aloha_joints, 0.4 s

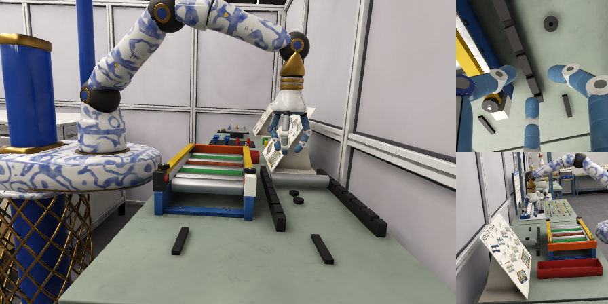R joints 29 45 30 70 -22 70 49, 616 -117 167, 1 0 -100, 67 -75 1, 40, tips 0 -28 147, 24 14 147, -24 14 147. Torso joints 578. Base. Camera 486 -837 286, -3 98 -19, 100 4 4
[0.502, 0.787, 0.525, 1.220, -0.384, 1.222, 0.862, 0.28, 0.000, -0.028, 0.147, 0.024, 0.014, 0.147, -0.024, 0.014, 0.147, 0.578, 0.000, 0.000, 0.000]

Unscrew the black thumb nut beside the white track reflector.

[0.508, 0.687, 0.416, 1.360, -0.283, 1.143, 1.446, 0.28, 0.000, -0.028, 0.147, 0.024, 0.014, 0.147, -0.024, 0.014, 0.147, 0.578, 0.000, 0.000, 0.000]
